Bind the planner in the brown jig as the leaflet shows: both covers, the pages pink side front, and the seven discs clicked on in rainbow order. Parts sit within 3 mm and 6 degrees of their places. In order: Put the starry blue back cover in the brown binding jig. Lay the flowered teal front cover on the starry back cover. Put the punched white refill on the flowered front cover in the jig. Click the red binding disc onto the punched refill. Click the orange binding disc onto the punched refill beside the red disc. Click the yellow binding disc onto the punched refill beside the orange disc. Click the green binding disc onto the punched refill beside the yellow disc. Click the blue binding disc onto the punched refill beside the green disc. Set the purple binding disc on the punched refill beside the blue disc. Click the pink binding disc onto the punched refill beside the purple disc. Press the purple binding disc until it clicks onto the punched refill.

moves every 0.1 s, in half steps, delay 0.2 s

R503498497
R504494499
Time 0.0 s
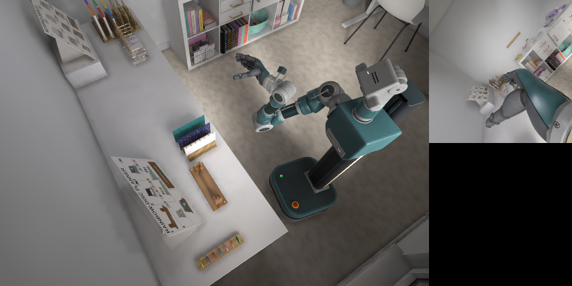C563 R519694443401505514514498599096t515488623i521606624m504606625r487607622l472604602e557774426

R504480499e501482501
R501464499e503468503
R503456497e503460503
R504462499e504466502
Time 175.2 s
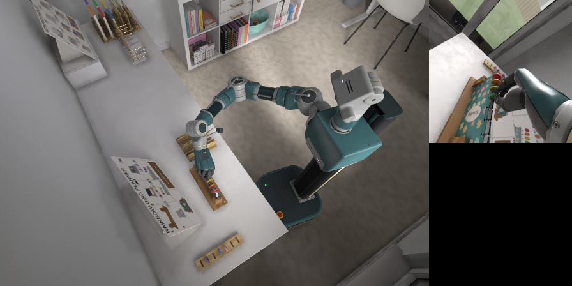C563 R486765350490595469541476412000t515539624i523553625m506554625r490543556l478541551e525737450

R503514500t503522491m499489495
R504514502m498488494
R504518502
R503522500
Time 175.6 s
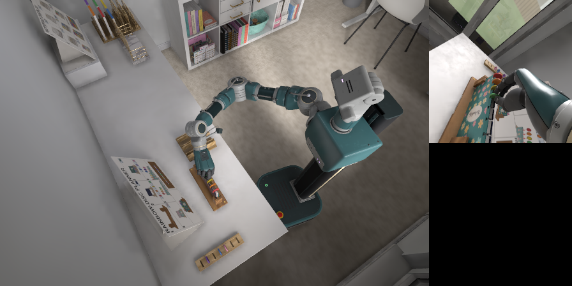C563 R486766350492595469541475412000t515539624i524553625m506554625r490543556l478541551e525738449

hold
hold
R501508499t504520491m500489494
R501496499t504519493i497489496m500490495
R501490499t503517493
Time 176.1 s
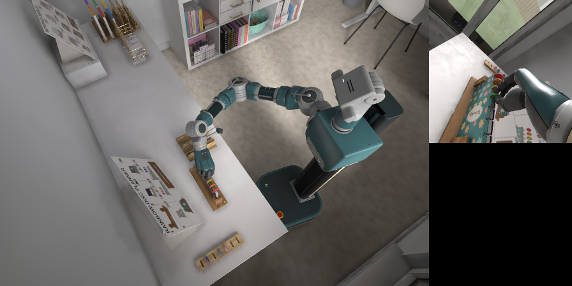C563 R486766350491595469541475412000t514540624i524553625m505554625r490543556l478541551e525738449

R503486497i497490496m500491496
R504488499t502516494
R504492499
hold
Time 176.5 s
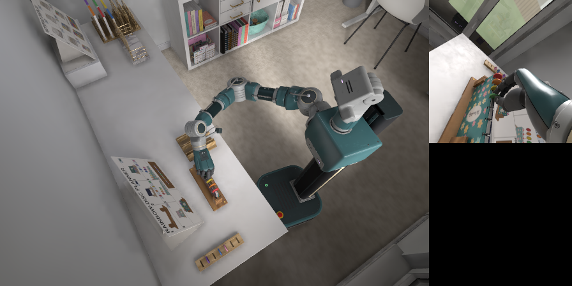C563 R486765350492595470540475412000t515539624i524553626m506554625r490543556l478541551e524737449

Ri498491496
Rm499492496
Rt502516494
Rm500492496
R503502500
R503506500t502512496i499493497m500494497
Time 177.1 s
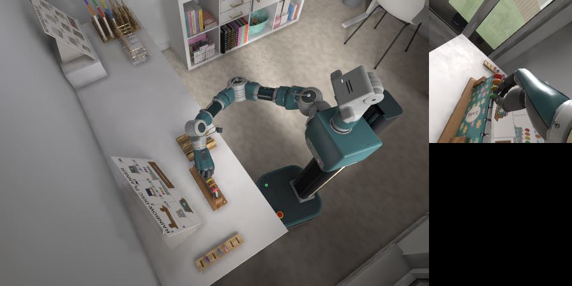C563 R486764350492595470541475412000t514539624i523553625m505554625r490543556l478541551e524737449

R501508499t500504499i500498499m499498499
R501506499t500499500i500501500m499500500e499494501
Rt500499500i499501500m499501500e500494503
Rt500498500i499502500m500502500
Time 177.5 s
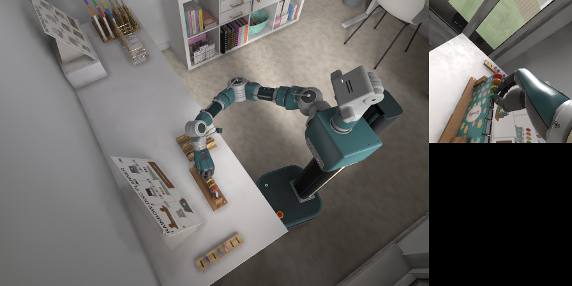C563 R486766350492595470541475412001t515538624i524554625m506555626r490543556l478541551e524738449

Rt500498500i499502500m500502500
Rt500497500i500502500m500503500
R503496497t500499500
R503476492500504500500t500498500i500504500m500503500r500498503l500499502
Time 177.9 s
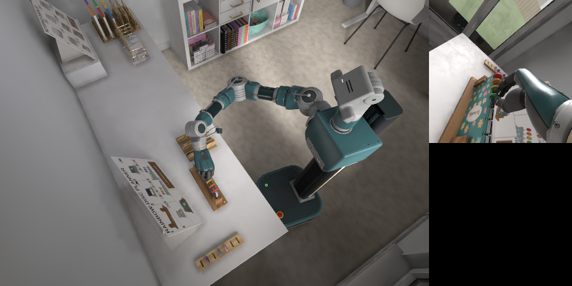C563 R486766350492595470541475412006t514535624i523556626m506557626r490543556l478541551e524737449

R502456482499510496500i500504500r500497504l501498505
R499464455498524489500r500498506
R495486426495538483500t501499500m501501500
R495500409494546479500r500499503l500500502
